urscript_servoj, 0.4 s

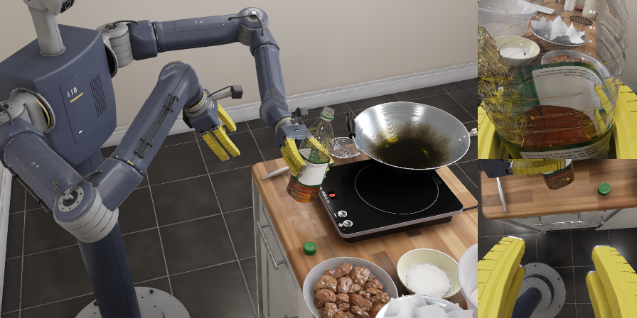R joints 92 31 -65 113 -127 109 20, 562 -49 1232, 30 36 -88, 48 -86 -19, 62. L joints 90 43 -111 103 -21 -24 -38, 740 101 1083, 73 -65 -21, -58 -75 31, 72. Camera 1098 -1087 2097, -35 71 -62, 91 41 -5
servoj([1.6097, 0.5493, -1.1389, 1.9800, -2.2239, 1.8961, 0.3526]) # right
rq_move(111) # right
servoj([1.5665, 0.7530, -1.9459, 1.8028, -0.3712, -0.4198, -0.6570]) # left
rq_move(88) # left

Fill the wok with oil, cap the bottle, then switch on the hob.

servoj([1.6038, 0.3957, -1.3401, 1.6049, -2.2594, 1.9851, 0.3507]) # right
rq_move(112) # right
servoj([1.4836, 0.8267, -1.9051, 1.8742, -0.6826, -0.2584, -0.7716]) # left
rq_move(109) # left
